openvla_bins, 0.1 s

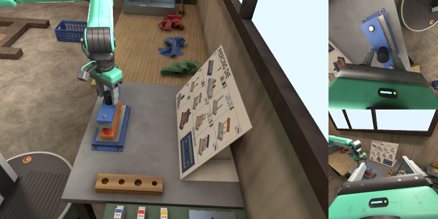R -324 12 340, 82 -23 52, 55 51 -66, 110. L -192 -43 781, -5 72 69, -81 -43 39, 55. Camera 671, 5 -72 -69

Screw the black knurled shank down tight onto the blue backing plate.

128 128 128 128 128 128 255 129 125 126 128 129 129 128
